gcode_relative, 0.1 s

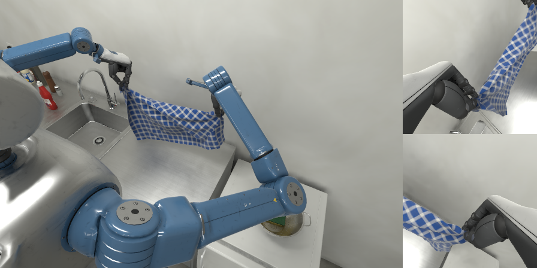R 746 -178 476, 1 0 -100, 100 0 1, 0, tips 19 54 176, 34 68 177, 8 72 177, -15 61 80, -31 59 72. L 714 340 482, 0 0 -100, -91 42 0, 0, tips 21 -49 174, 32 -67 177, 5 -62 175, -14 -61 80, -31 -60 72. Camera -10 -437 1149, 63 29 -72, 45 -89 3

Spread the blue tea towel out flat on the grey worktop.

T1 G91 G1 X-7.7 Y0.4 Z-3.3
T2 G91 G1 X-6.4 Y-0.2 Z0.2 A-0.1 B0.1 C0.5 S0.0
